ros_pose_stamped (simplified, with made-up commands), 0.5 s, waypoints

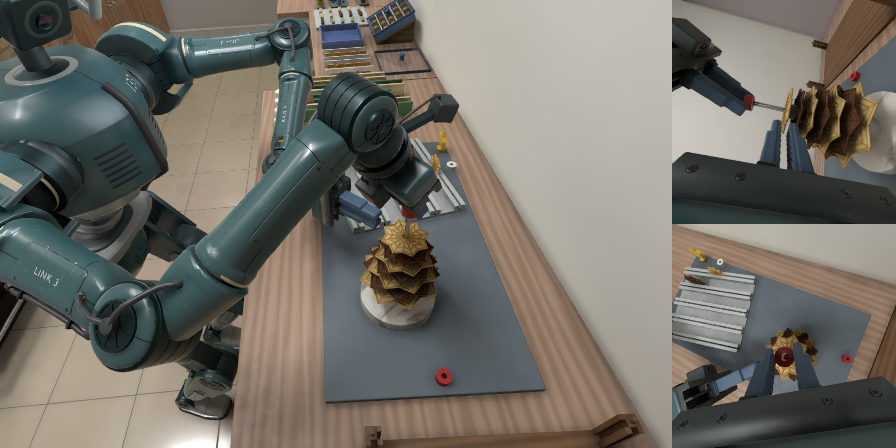R 609 -108 262, 34 34 -88, 71 -70 1, 24. L 554 -71 190, 86 -51 0, 0 -1 -100, 9. Base. Camera 568 -501 635, -12 67 -73, 99 13 -4
right_pose: {position: {x: 0.6094, y: -0.1077, z: 0.2623}, orientation: {x: -0.893, y: -0.375, z: -0.231, w: 0.094}}
right_gripper: {position: 0.0241}
left_pose: {position: {x: 0.5542, y: -0.0711, z: 0.1903}, orientation: {x: -0.350, y: 0.613, z: -0.617, w: 0.348}}
left_gripper: {position: 0.0092}
base: {forward: 0.0000, left: 0.0000, turn_left: 0.000}

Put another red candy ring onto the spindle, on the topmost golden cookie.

right_pose: {position: {x: 0.6094, y: -0.1079, z: 0.2292}, orientation: {x: -0.893, y: -0.375, z: -0.231, w: 0.094}}
right_gripper: {position: 0.0195}
left_gripper: {position: 0.0096}
base: {forward: 0.0000, left: 0.0001, turn_left: 0.000}
